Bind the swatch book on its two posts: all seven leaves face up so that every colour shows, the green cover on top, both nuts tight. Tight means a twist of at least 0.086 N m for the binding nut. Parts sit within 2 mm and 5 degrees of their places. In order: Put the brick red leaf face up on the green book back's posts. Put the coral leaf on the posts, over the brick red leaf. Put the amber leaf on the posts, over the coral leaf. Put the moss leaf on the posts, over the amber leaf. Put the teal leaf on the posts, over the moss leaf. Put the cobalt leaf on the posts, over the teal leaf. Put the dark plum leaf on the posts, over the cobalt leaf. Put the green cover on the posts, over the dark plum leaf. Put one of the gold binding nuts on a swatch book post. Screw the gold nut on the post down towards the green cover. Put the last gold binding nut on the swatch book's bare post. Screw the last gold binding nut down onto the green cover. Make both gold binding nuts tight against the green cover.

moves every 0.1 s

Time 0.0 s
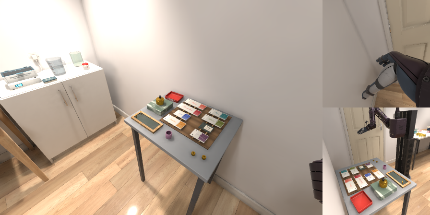C537 R607571285560553560571500430081t513490603i518589604m503590605r489590602l476588586e573502231 E551537

R499499500
B501500503
B503502510
R499500501 B505503520
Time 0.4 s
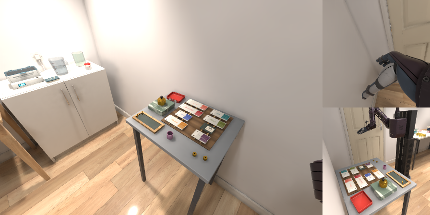C536 R607571285560553560571500430081t513490603i518589604m503590605r489590602l476588586e573502231 E551537

B508505530
B510507540
B513508549
B515509556
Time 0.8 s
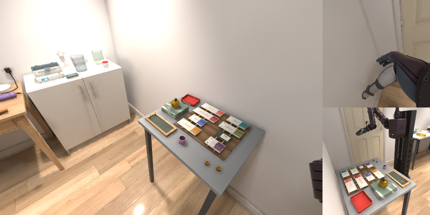C537 R607571285560553560571500430081t513490603i518589604m503590605r489590602l476588586e573502228 E551537

B516511564
B517512569
B519513575
B520513577
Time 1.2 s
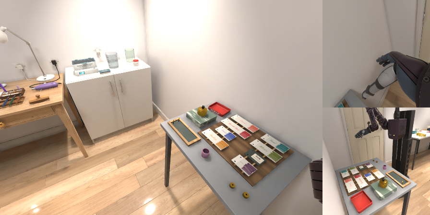C537 R607571285560553560571500430081t513490603i518589604m503590605r489590602l476588586e573502231 E551537

B520514579
B520514581
B520514581
B520513579
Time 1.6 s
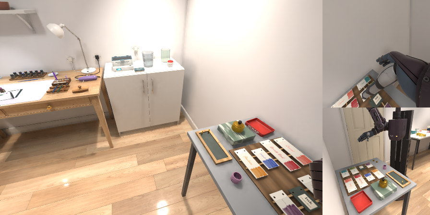C537 R607571285560553560571500430081t513490603i518589604m503590605r489590602l476588586e572502227 E551537

B519513575
B518512570
B517511566
B515510559
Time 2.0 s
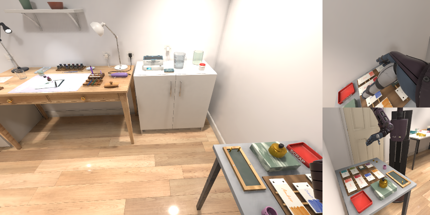C537 R607571284560553560571500430081t513490603i518589604m503590605r489590602l476588586e573502228 E551537

B513509552
B511507544
B509505534
B507504524
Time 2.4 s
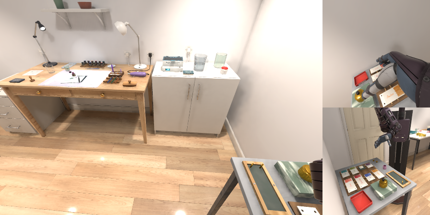C537 R607571284560553560571500430081t513490603i518589604m503590605r489590602l476588586e573502230 E551537

B504502514
hold
hold
B500500500
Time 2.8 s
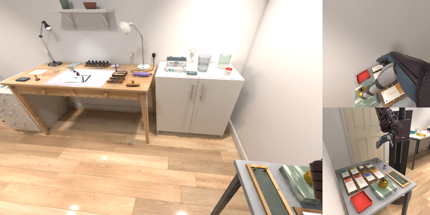C537 R607571284560553560571500430081t513490603i518589604m503590605r489590602l476588586e573502231 E551537

E489502
E466506
E433511
E400516
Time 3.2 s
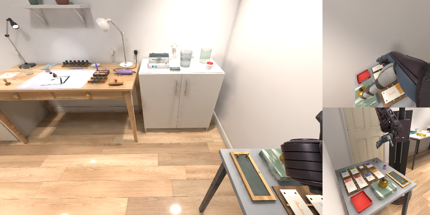C538 R596570303548553569582500443081t513490603i518589604m503590605r489590602l476588586e572501244 E542538

E374520
E360522
E358523
E371521
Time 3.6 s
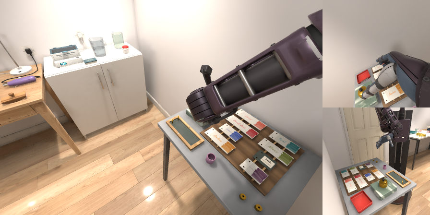C544 R540569347502553585600500498081t513490603i518589604m503590605r489590602l476588586e552499285 E508544

E396517
E430511
hold
hold
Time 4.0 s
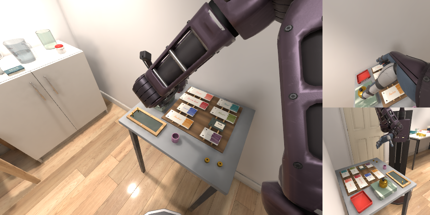C546 R504568355477553581596500528081t513490603i518589604m503590605r489590602l476588586e534499299 E491547

hold
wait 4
Rm500498500
Ri498500500m500484499r500491501l500498501
Ri496500500m500463488r500464495l502480506
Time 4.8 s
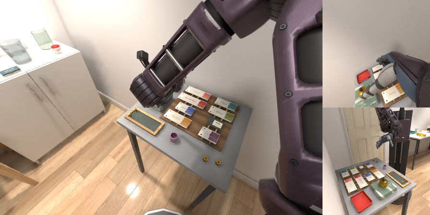C546 R503568355476553581596500528081t513490603i517589604m503586605r489589602l476587586e534499300 E490547

Ri496500500m501453468r502446473l505455497
Ri497500500m502463463r502455456l506447474
Rm502482472l504465460
Rm501495487
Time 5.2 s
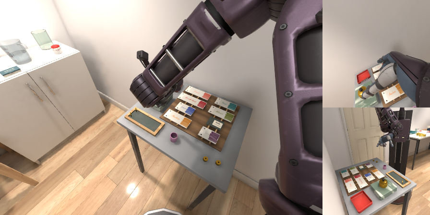C546 R503568355476553581596500528061t513490603i513589604m505538570r491534564l482532567e534499300 E490547

Rm500498494l500501485
Rm500500496r500500498l500501496
R499497499m500500497r500500496l500500498
R499491499e500491500
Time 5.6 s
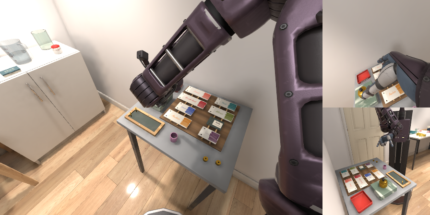C546 R503568355476553581596500528060t513489603i513589604m505536564r491533559l482533551e534498300 E490547

R499482499r500500498e500483500
R499476499r500500499e501477499
R499474499e502477498
R499476499e501478499
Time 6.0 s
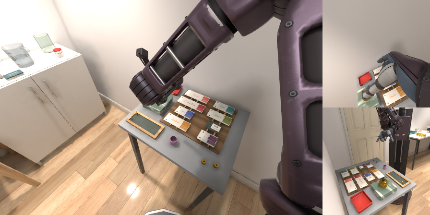C546 R503566355476553581596500529061t513489603i513589604m505536563r491533556l482533550e534498299 E490547

R499479499e500480500
R499480499e499480500
R499483499e498481502
R499490499e497486504
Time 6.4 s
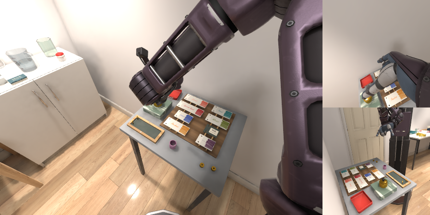C546 R503566355476553581596500528061t513489603i513589604m505536563r491533556l482533550e534498299 E490547

hold
hold
hold
hold
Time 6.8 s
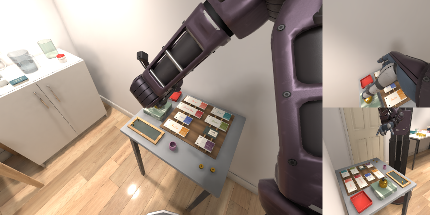C546 R503568355476553581596500528061t513489603i513589604m505536563r491533556l482533550e533499300 E490547

hold
R498500499
R494506499497499503500
R486516499493498508500
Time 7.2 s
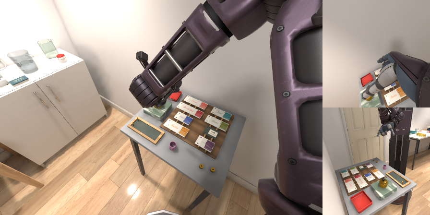C546 R501570355473555579596504529061t513489603i513589604m505536563r491533556l482533550e534499301 E490547

R476528497489496513500
R465538494484495519500
R455544491479494525500
R448546486476495530500e506535523
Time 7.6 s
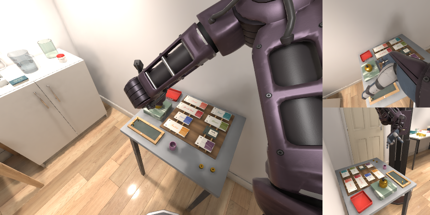C546 R487585353454561565589535531061t513489603i513589604m505536563r491533556l482533550e536509309 E490547

R441544482473496535500
R437538479471497539500
R438528481470500542500
R442517486469503545500
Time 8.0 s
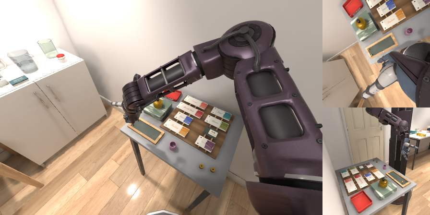C546 R457601344418542539546589502061t513489603i513589604m505536563r491533556l482533550e539530318 E490547

R450507494470507547500
R461499505472511547500
R476495517475514545500
R492495528477517543500
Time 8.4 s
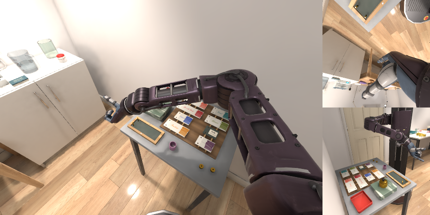C546 R443600349412498547479590463061t513489603i513589604m505536563r491533556l482533550e546556321 E490547

R508498535481518539500
R520503539484520535500
R528507538488520530500
R533510534491519524500
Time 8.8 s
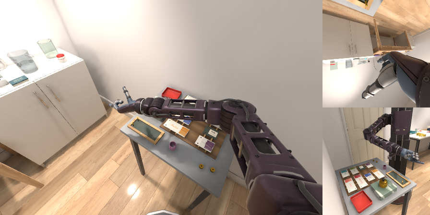C546 R453601366436473572430559460061t513489603i513589604m505536563r491533556l482533550e553577315 E490547

R533511527493516519500
R528510520495513514500
R519507512498509509500
R509504505499504504500
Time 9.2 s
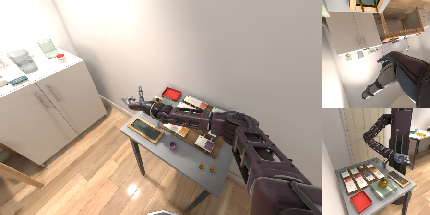C546 R464604374455467583414542470061t513489603i513589604m505536563r491533556l482533550e557587310 E490547

hold
hold
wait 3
R499499498
R498499498
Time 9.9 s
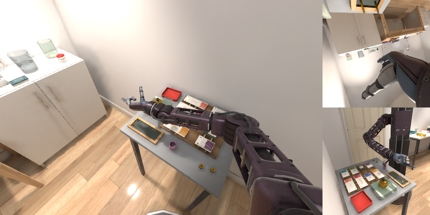C546 R464604374455468583414542470061t513489603i513589604m505536563r491533556l482533550e557587310 E490547

hold
hold
hold
R499498499500501501500
R499495500499502503500
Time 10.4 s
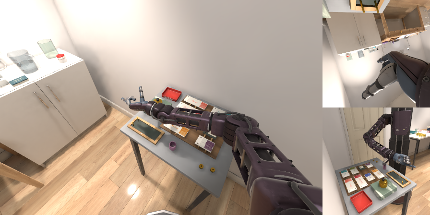C546 R464604374456467583414541470061t513489603i513589604m505536563r491533556l482533550e557587310 E490547

R500488504496503508500
R501479508493505514500
R503471513490507521500
R508465517488509527500
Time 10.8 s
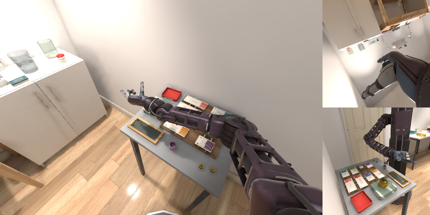C546 R465598377466468588407525473061t513489603i513589604m505536563r491533556l482533550e556590309 E490547

R516462521485512532500
R526462526481514537500
R537467529479515541500
R547475530477517543500e493515492
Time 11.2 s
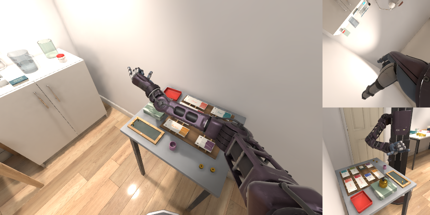C546 R478581390501486599407463495061t513489603i513589604m505536563r491533556l482533550e553594307 E490547

R557486530474518547500e492519489
R564501527472518549500e492519488
R566515521471518549500e493519486
R566528514470518550500e493519485
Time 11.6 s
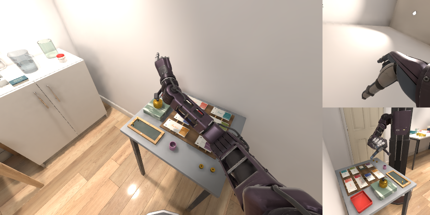C546 R505582401519535592457419540061t513489603i513589604m505536563r491533556l482533550e550601302 E490547

R561539505470516549500e494519484
R554545497471514547500e495518484
R546547490473512545500e495517484
R537545485476510542500e495516484
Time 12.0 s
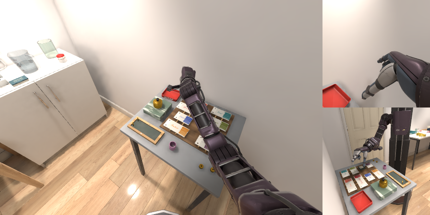C546 R528602400494576565525438574061t513489603i513589604m505536563r491533556l482533550e548609296 E490547

R529540482480508538500e496514484
R523534480483506535500e497512485
R518527480486505530500e498510487
R513521482489504524500e498509489
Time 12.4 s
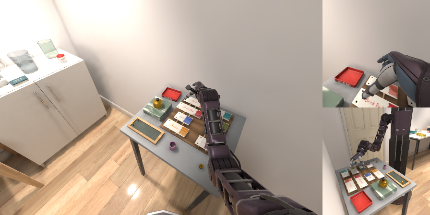C546 R538618392456577547555481582061t513489603i513589604m505536563r491533556l482533550e547615289 E490547

R509514486492502518500e499506492
R506509489495501513500
R503505493497501508500
hold
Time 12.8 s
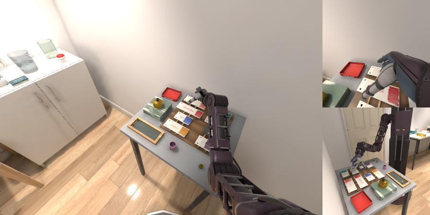C546 R540622387442570542559499581061t513489603i513589604m505536563r491533556l482533550e547617286 E490547

hold
hold
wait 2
R500499500
hold
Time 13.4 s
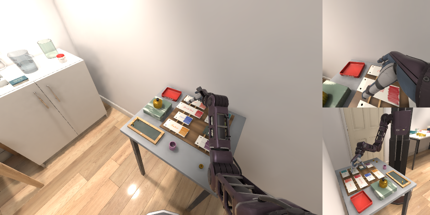C546 R541622387442569542559500581061t513489603i513589604m505536563r491533556l482533550e547617286 E490547

hold
hold
R499507499t500511501i500489501
R499516499t500512501
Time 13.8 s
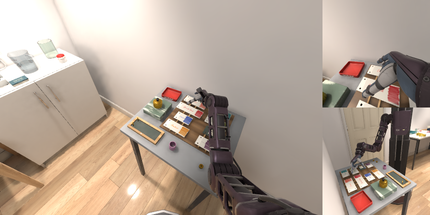C546 R541624387442569542559500581053t513494604i513583605m505536563r491533556l482533550e547617286 E490547

R499524499t500513501i500487501e506504493
R499527499t500505501i500495501m500500499e509503492
R499523499t500518500i500482500m500500498r500501498l501500498e505502494
R499515499t500506500i500494500m500500499r500501500l501500500
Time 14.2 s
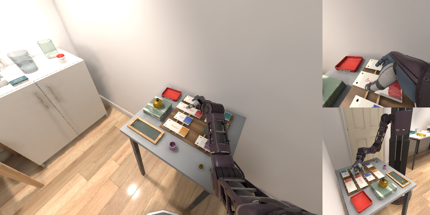C546 R540634387442569542559500581037t513505605i513573606m505536562r491534555l482533550e549618283 E490547

R499508499t501518498i501483498m500500498r500501498l500500498
Rt500494499i500508499m500500501r500500501l500500501
hold
Ri499511500
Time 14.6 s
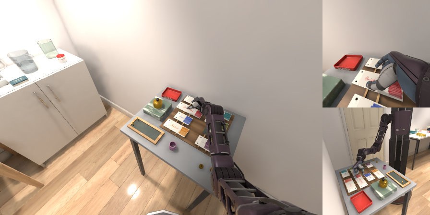C546 R541636387442569542559500581033t513509604i513571605m505536562r492534555l482533550e549618283 E490547

hold
hold
R500503500
R501507500
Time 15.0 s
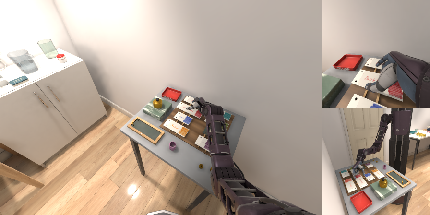C546 R541637387442569542559500581036t513506604i513573605m505536562r492534555l482533550e549618283 E490547

R502511500
R502513499
R502514499
R501513499t500506500i500494500
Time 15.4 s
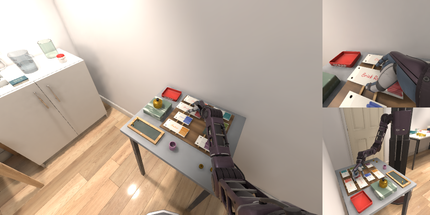C546 R542643387442569542559500581036t513506604i513573605m505536562r492534555l482533550e549619282 E490547

R500509500
R499505500t500506500i500494500
R499502500t500505500i500495500
R499502499i500495500
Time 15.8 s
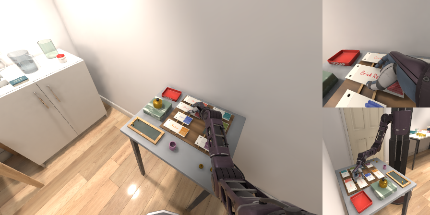C546 R542645388442569542559500581028t513511604i513567605m505536562r492534555l482533550e549619283 E490547

hold
Rt499499500i500495500
R499502500500501500500
Ri500496500
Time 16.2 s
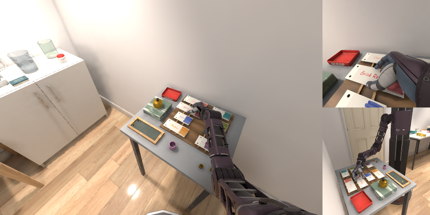C546 R542645388442569543559500581027t513510604i513563605m505536562r492534555l482533550e549619283 E490547

Ri500495500
Rt500503500i500498500
Rt500508500i501494499m500500499r500500499l500500499
Rt500513499i501489498m500500497r500500497l500500498
Rt500514498i501488497l501500498
Rm500500497l501500498
Rm500500497r500500498l501500498
Rr500500498
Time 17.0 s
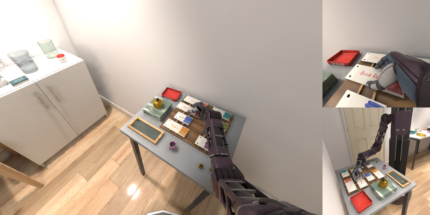C546 R542645388442569543560500580027t514511604i513563605m505537558r492534552l483533547e549619283 E490547

hold
R498500499m500500497r500500498l500500498
R498492499
R497482497
R492475489t500509499i501491499m500501498r500500498l500501498
